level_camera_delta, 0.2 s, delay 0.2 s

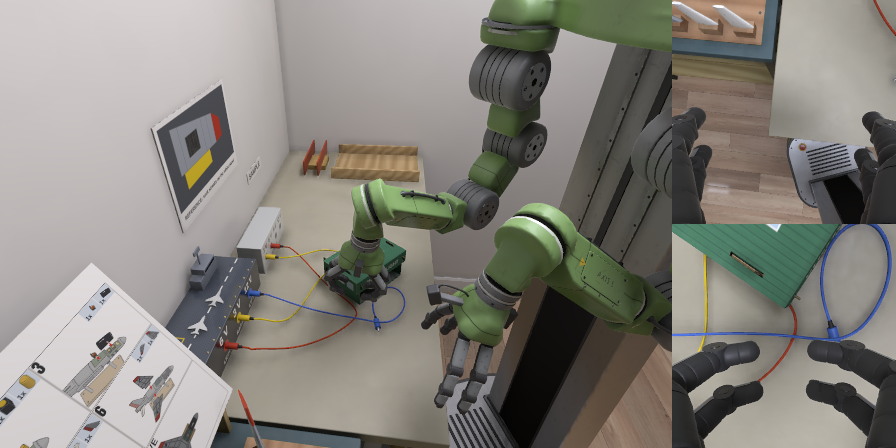R 25 630 646, -14 99 10, 96 16 -22, 35, tips 19 -25 131, 18 26 131, -18 25 131, -18 -25 131. L 160 545 398, -35 94 -2, 6 5 100, 126, tips 18 74 147, 18 -74 147, -18 -74 147, -18 74 147. Base. Camera 732, -1 57 82, 100 3 0

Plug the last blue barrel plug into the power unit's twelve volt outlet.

R547552498514465481501t500500500i500500500m500500500r500500500 L499500500 B500500500
